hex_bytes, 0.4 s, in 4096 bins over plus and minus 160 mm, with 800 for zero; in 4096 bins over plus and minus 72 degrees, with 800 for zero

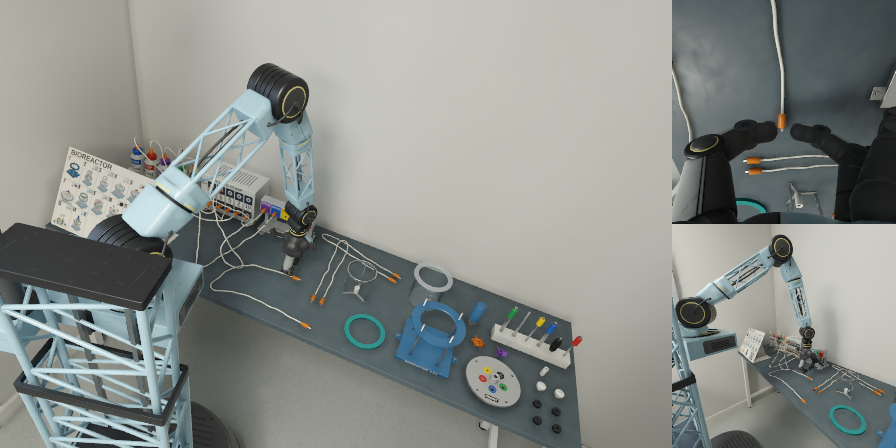R 44 1155 1157, 2 100 6, 36 -6 93, 15, tips 0 -20 158, 30 125 157, 0 18 160, -30 121 160. Base. Camera 2015, 11 62 78, 98 -17 0

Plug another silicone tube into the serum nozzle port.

8047FA9ED7F68057EAE69800800800800800800800800800800800800800800800
